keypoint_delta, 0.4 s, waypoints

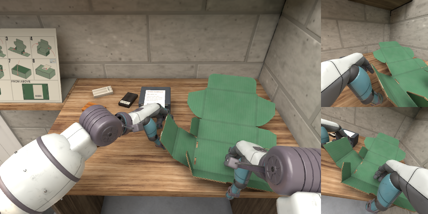R 193 525 313, -21 98 1, 26 5 96, 80, tips 21 8 153, 30 108 155, 6 108 154. L 18 518 476, 57 82 3, -26 21 -94, 51, tips 21 -9 153, 21 -107 155, 9 -55 93. Base. Camera 1379, -1 65 76, 100 1 0

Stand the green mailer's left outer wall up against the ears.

R510516520477474445492514495t500487500i500514500m500516500 L500500500501500504499502496t500500500i500500500m500501500 B500500500
